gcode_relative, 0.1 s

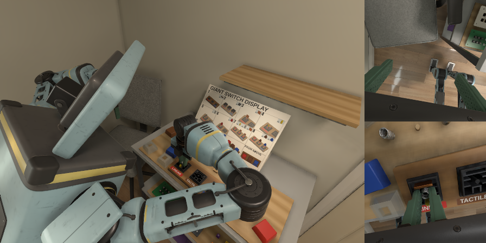R 442 -170 60, 0 0 -100, 0 -100 0, 14. L 383 309 122, 0 0 -100, 0 -100 0, 110. Base. Camera 58 -479 658, 61 52 -60, 67 -74 5

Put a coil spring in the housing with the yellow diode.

T1 G91 G1 X0.1 Y-0.9 Z-0.1 A0.1 B0.0 C0.5 S29.1
